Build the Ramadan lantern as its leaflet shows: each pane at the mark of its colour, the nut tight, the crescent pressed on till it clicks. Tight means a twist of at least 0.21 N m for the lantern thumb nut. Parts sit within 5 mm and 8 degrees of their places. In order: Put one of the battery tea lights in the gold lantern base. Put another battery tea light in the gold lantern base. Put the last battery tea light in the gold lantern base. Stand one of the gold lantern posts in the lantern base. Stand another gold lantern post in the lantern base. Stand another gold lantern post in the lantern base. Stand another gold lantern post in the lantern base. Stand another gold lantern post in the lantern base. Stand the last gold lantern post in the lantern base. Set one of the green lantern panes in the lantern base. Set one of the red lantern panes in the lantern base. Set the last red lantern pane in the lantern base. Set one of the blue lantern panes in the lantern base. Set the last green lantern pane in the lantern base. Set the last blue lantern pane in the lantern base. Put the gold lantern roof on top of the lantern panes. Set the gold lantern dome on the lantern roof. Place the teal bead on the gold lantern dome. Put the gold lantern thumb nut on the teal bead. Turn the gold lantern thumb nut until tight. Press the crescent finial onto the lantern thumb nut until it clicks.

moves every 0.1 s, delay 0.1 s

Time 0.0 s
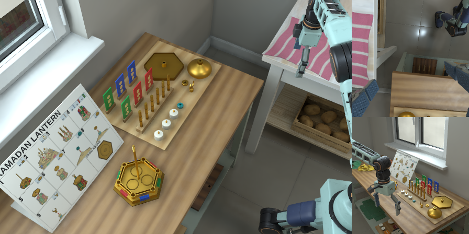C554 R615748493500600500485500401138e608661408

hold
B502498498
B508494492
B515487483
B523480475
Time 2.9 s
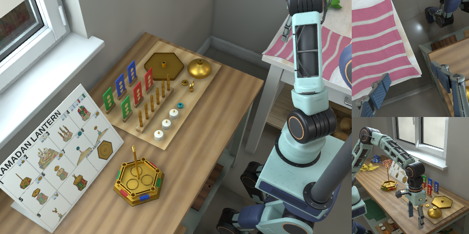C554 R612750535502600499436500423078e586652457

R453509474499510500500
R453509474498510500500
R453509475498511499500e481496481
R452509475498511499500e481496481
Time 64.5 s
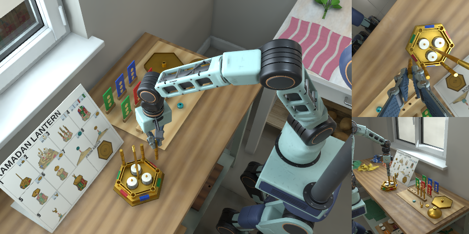C554 R486762411500600500413500452011e559649393

R501507487500499500500
R500506496
hold
hold
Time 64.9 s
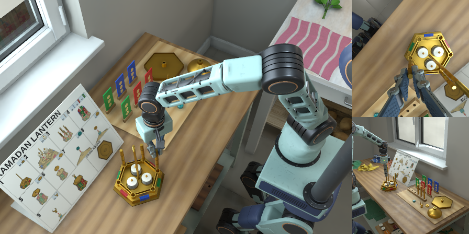C554 R486764406500600500413500450011e560650390

hold
R500505499
R500510499
R500512499
R500510500
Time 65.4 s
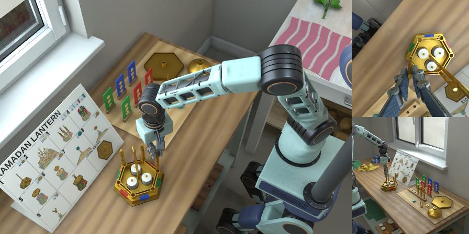C554 R486767405500600500413500450011e558651389

R500508500
R500507500
R500508500
R500508500
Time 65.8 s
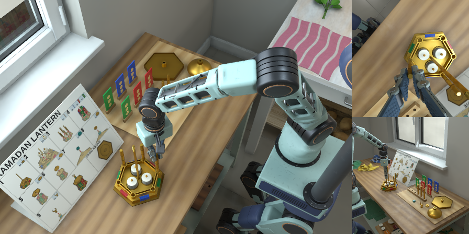C554 R486770405500600500413500450011e557651389

R500508500
R500508500
R500506500
R500505500
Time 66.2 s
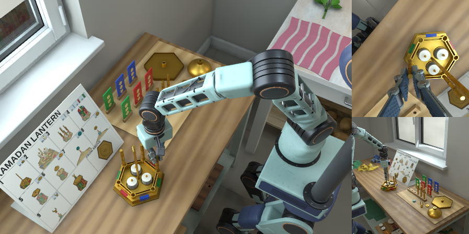C554 R486774405500600500413500450011e555653389

hold
hold
R500501500500500500515
hold
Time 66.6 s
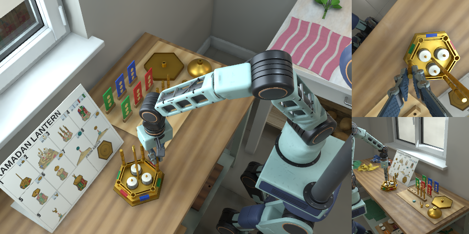C554 R486775405500600500413500450011e554653389

hold
hold
R500498500
R500489500
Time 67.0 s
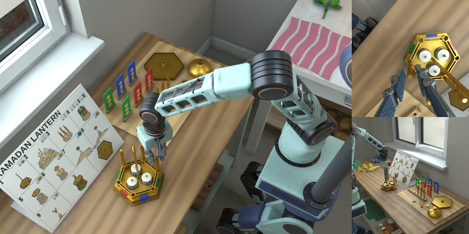C554 R486775405500600500413500450026e554653389

R500479500
R500471501
R500470506
R499478522500501500500
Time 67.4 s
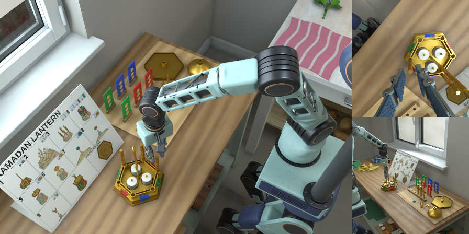C554 R486765406499600500413500450026e560649391

R498488539500503500503
R499496549500503499500
R499501552500503499500
R499504554500504500500
